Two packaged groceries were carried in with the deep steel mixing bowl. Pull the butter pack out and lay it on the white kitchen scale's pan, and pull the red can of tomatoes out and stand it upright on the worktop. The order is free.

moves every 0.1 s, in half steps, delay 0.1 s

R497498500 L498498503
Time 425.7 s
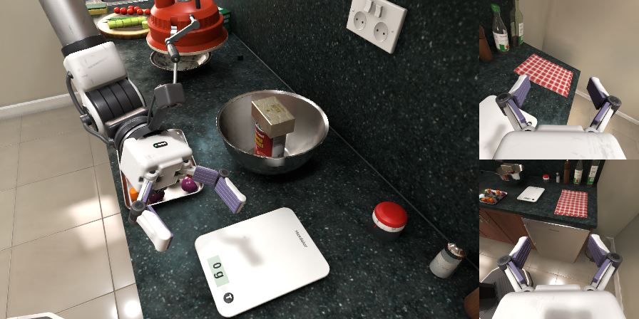C543 R418577183574536557562496422096e314512156 L492577301563521425430472434096e422502372

L502502521
L509506553504502501500
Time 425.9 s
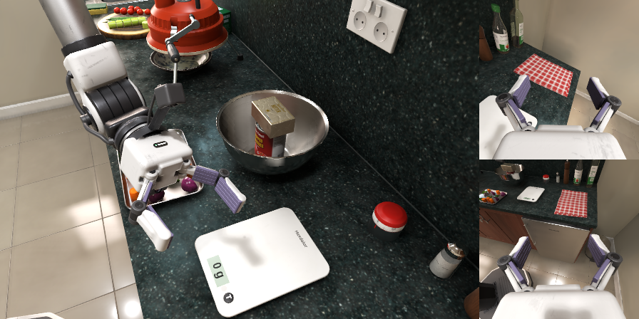C543 R418577183574536557562496422096e314512156 L492577301563521425430472434096e422502372

L517508583509506504500
L523510602517510507500
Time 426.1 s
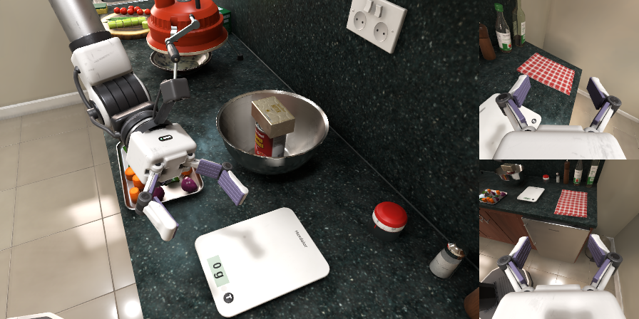C543 R418577183574536557562496422096e314512156 L493578307562523425430473434096e422504378

R498496506 L519514600523510509500
L516512588526510509500
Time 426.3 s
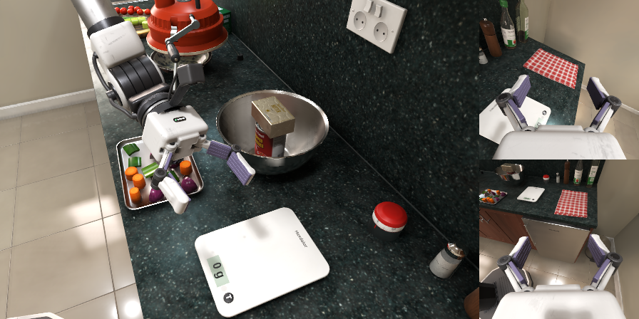C543 R418577183574536557562496422096e313512156 L496579317558529424428475435096e419509391

L515510572524510507500
L517508566524510507500
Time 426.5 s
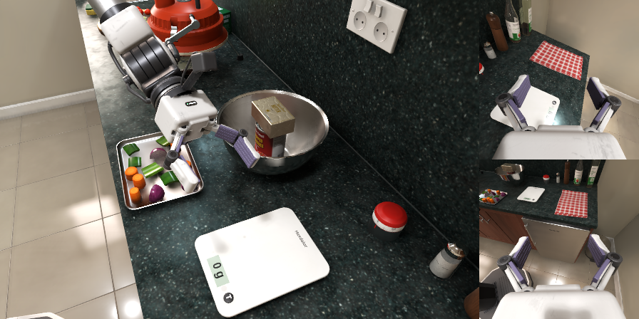C543 R419577184574536557562496422096e314512156 L497581325555536425426478436096e416513400

L515508565524510507500
L511508567524510507500
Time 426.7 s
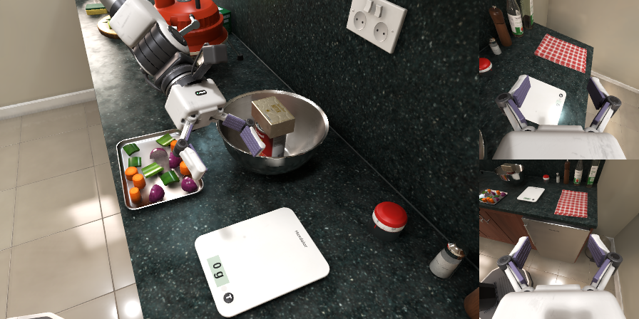C543 R419577183574536557562496422096e314512156 L499582331551543426425481437096e414515405

R496498502 L511510574526512509500
L516512588532514510500
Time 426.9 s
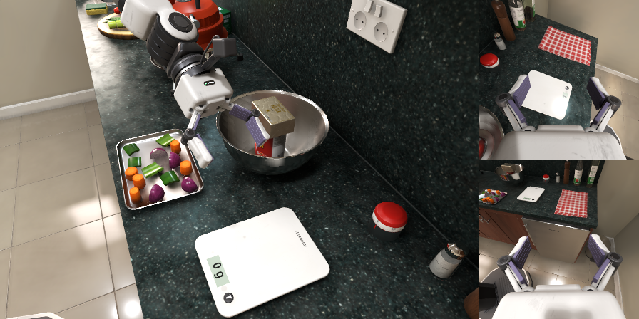C543 R419577183574536557562496422096e314512156 L501583338548550428423484438096e413517408

L518516599535514513500
L519516604537514514500
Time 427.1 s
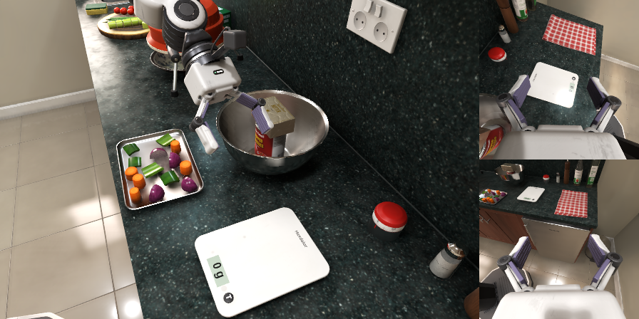C543 R418577184574536557562496422096e314512156 L503584347543558431420488441096e412519410

L517516603537516514500
L518514602538516512500
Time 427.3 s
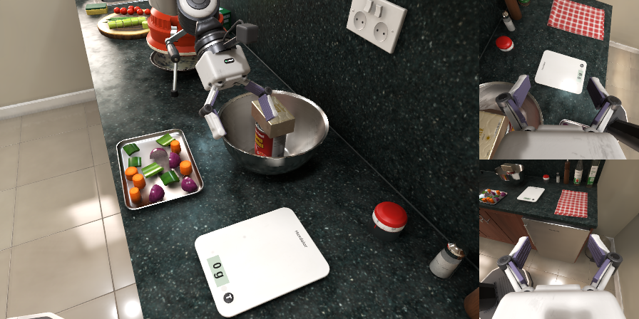C543 R419577184574536557562496422096e314512156 L505585358537568436418491443096e413520410

L518514602538518512500
L518514602537518514500
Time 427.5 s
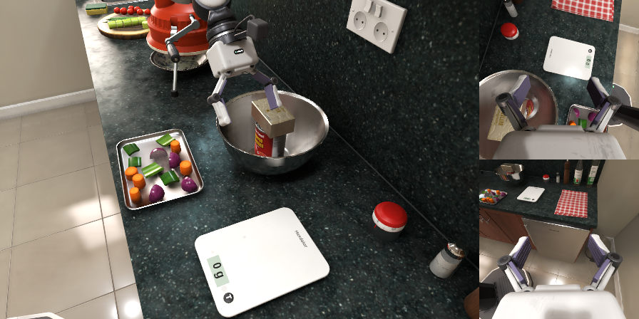C543 R419577184574536557562496422096e314512156 L507587368531576443416495447096e415520408

L518516599535516513500
L519518600536516511500
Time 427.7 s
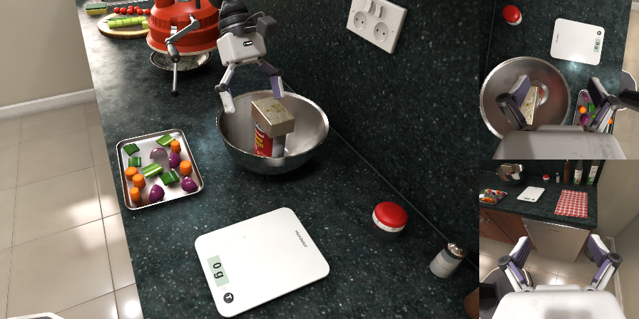C543 R419577184574536557562496422096e314512156 L509589378524584451413497451096e419521405

L521522598532514510500
L520526593524512507500
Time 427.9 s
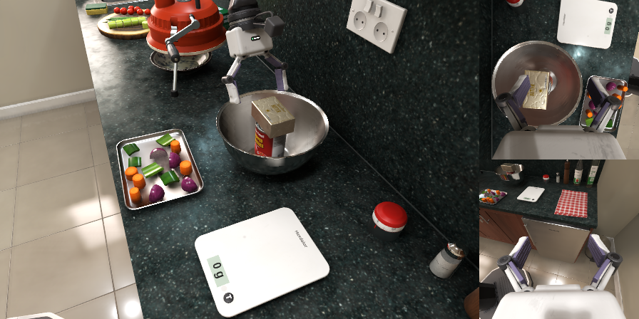C543 R419577184574536557562496422096e314512156 L512591389519590460411499455096e423524401

L518530574515508506500
L514534552
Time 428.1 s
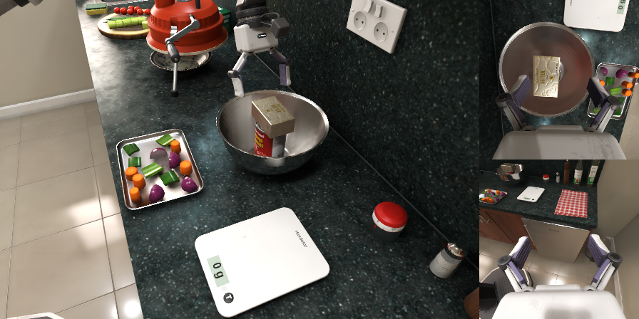C543 R419577184574536557562496422096e314512156 L514593398516593465409500458096e429529398

L510528527504504501500
hold
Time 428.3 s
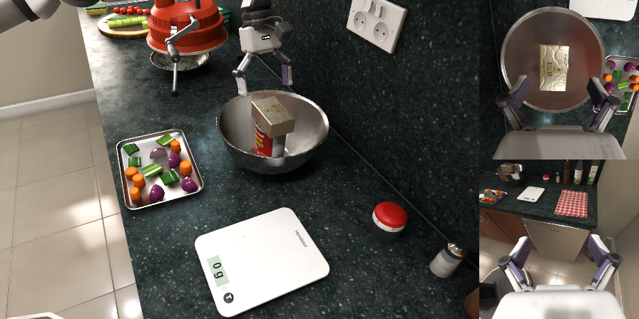C543 R419577184574537557562496422096e313512156 L516597403514593467409499459096e433536396

L500502497
hold
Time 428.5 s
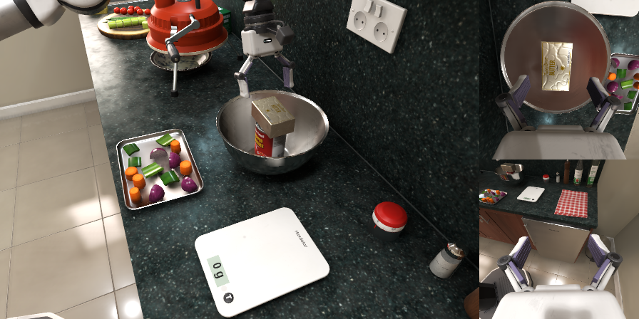C543 R419577184574537557562496422096e313512156 L517598404514594468409500460096e435539395

hold
hold
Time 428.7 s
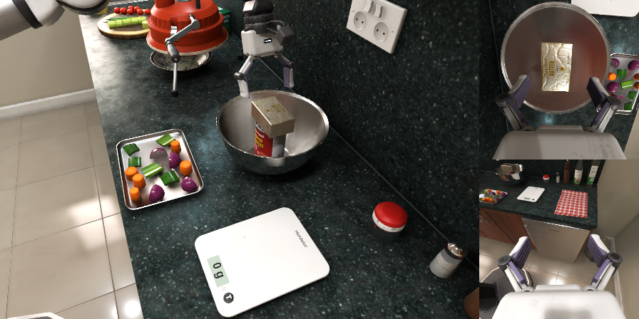C543 R418577184574536557562496422096e313512156 L517598404514594468408500460096e435539394

L496498499
L501510498
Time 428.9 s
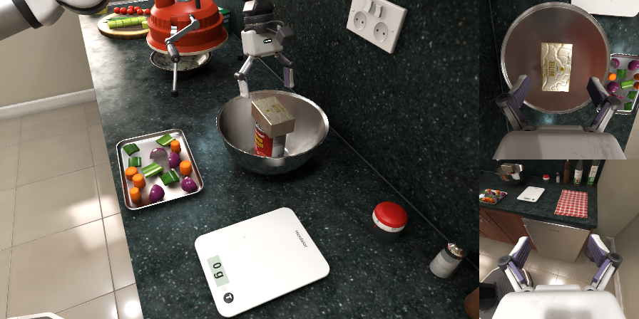C543 R419577184574536557562496422096e314512156 L517598403514594468408500460096e435539394

L510530497
L513548492
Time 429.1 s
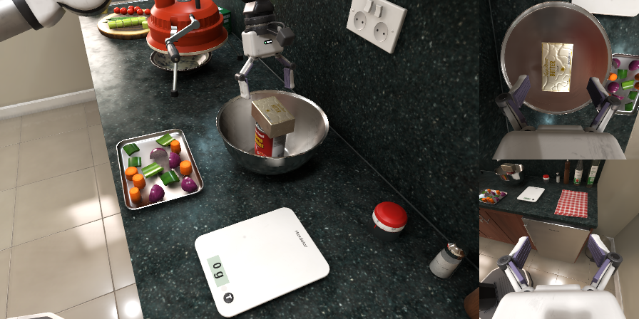C543 R418577184574536557562496422096e314512156 L517600404514594468409500460096e435540394

L509554487
L504546483
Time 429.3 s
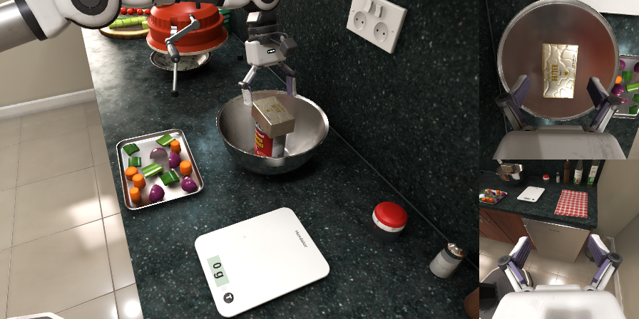C543 R419577184574537557562496422096e314512156 L519605403514594468408500460096e438545392

L500534486
L497520490
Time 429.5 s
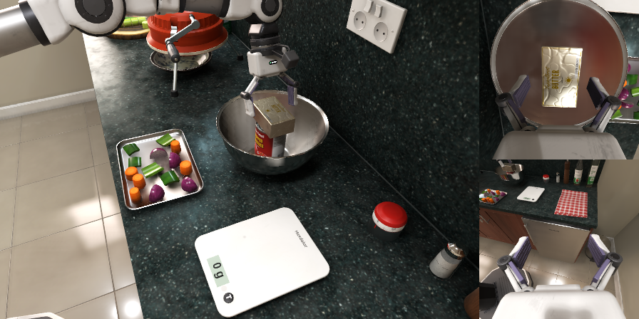C543 R419577184574537557562496422096e314512156 L520610401514594468408500460096e439547391

L496508495
L497500498
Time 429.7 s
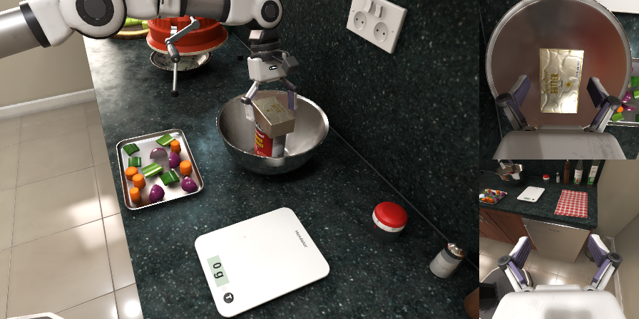C543 R419577184574536557562496422096e313512156 L520612401514594468408500460096e439548391

hold
L496498499500502500463
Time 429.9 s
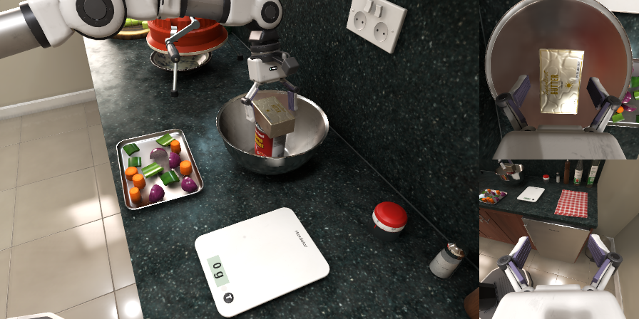C543 R419577184574536557562496422096e313512156 L520612401514594468408500460096e439548391

hold
hold
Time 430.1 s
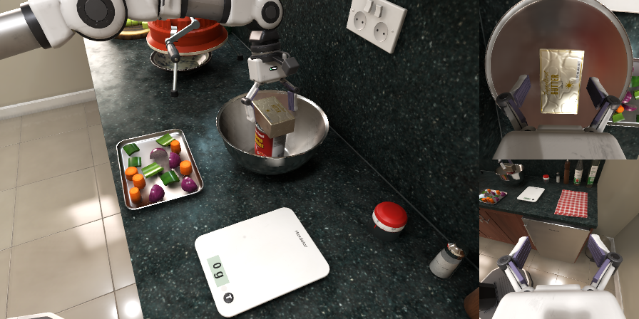C543 R419577184574536557562496422096e313512156 L520612401514594468408500460090e439549391

hold
hold
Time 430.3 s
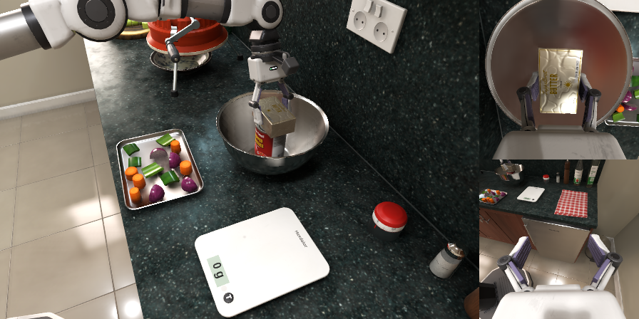C543 R419577184574536557562496422096e313512156 L520612401514594468408500461061e439549391

hold
L497488498
L497470498
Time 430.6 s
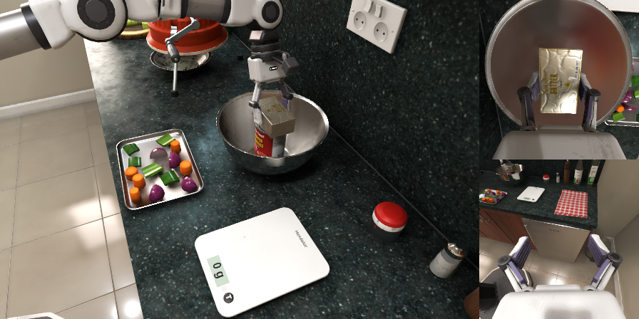C543 R419577184574536557562496422096e314512156 L520612401514594468408500461061e439549391

L497450498
L494440498
